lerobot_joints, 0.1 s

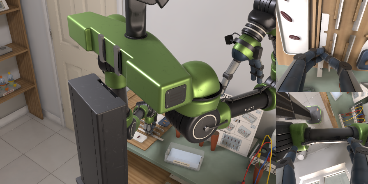R joints 4 80 131 3 109 -2, 244 -236 1645, 0 0 -100, 100 0 0, 126, tips 0 -75 146, 12 74 147, -12 74 147. L joints 40 1 77 19 -41 150, 430 487 878, 0 0 -100, 94 35 0, 0, tips 0 4 144, 12 -4 146, -12 -4 146. Torso joints 842. Base. Camera -432 -760 2128, 45 72 -54, 85 -53 0
{"right_j1.pos": 3.9, "right_j2.pos": 79.9, "right_j3.pos": 131.1, "right_j4.pos": 2.7, "right_j5.pos": 109.0, "right_j6.pos": -2.1, "right_grip.pos": 100, "right_thumb_x.pos": 0.0, "right_thumb_y.pos": -74.9, "right_thumb_z.pos": 145.6, "right_index_x.pos": 11.5, "right_index_y.pos": 73.6, "right_index_z.pos": 146.7, "right_middle_x.pos": -11.5, "right_middle_y.pos": 73.6, "right_middle_z.pos": 146.7, "left_j1.pos": 40.5, "left_j2.pos": 0.9, "left_j3.pos": 77.1, "left_j4.pos": 19.3, "left_j5.pos": -41.2, "left_j6.pos": 149.6, "left_grip.pos": 0, "left_thumb_x.pos": 0.0, "left_thumb_y.pos": 4.0, "left_thumb_z.pos": 144.2, "left_index_x.pos": 11.5, "left_index_y.pos": -3.8, "left_index_z.pos": 145.7, "left_middle_x.pos": -11.5, "left_middle_y.pos": -3.6, "left_middle_z.pos": 145.8, "t1.pos": 841.7, "forward.pos": 0.0, "left.pos": 0.0, "turn_left.pos": 0.0}

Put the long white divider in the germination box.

{"right_j1.pos": 3.9, "right_j2.pos": 79.9, "right_j3.pos": 131.0, "right_j4.pos": 2.6, "right_j5.pos": 109.1, "right_j6.pos": -2.1, "right_grip.pos": 100, "right_thumb_x.pos": 0.0, "right_thumb_y.pos": -74.8, "right_thumb_z.pos": 145.6, "right_index_x.pos": 11.5, "right_index_y.pos": 73.6, "right_index_z.pos": 146.8, "right_middle_x.pos": -11.5, "right_middle_y.pos": 73.6, "right_middle_z.pos": 146.8, "left_j1.pos": 36.5, "left_j2.pos": -0.4, "left_j3.pos": 78.3, "left_j4.pos": 15.9, "left_j5.pos": -40.1, "left_j6.pos": 155.3, "left_grip.pos": 0, "left_thumb_x.pos": 0.0, "left_thumb_y.pos": 0.4, "left_thumb_z.pos": 143.0, "left_index_x.pos": 11.5, "left_index_y.pos": -0.3, "left_index_z.pos": 144.1, "left_middle_x.pos": -11.5, "left_middle_y.pos": -1.0, "left_middle_z.pos": 145.0, "t1.pos": 841.5, "forward.pos": 0.0, "left.pos": -0.1, "turn_left.pos": 0.0}
